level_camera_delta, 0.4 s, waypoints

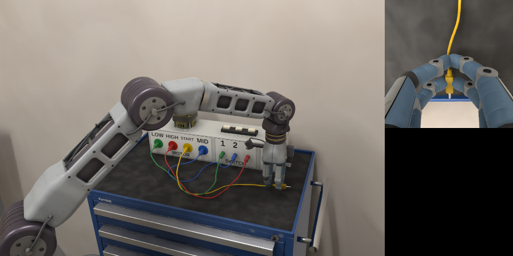R 208 693 990, 0 100 0, 37 0 93, 0, tips 18 -2 146, 18 6 149, -18 11 146, -18 -10 146. Camera 737, -3 44 90, 100 6 0

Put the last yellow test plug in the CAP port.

R485490512500434501500t500535473i500448449m500452461r500548459
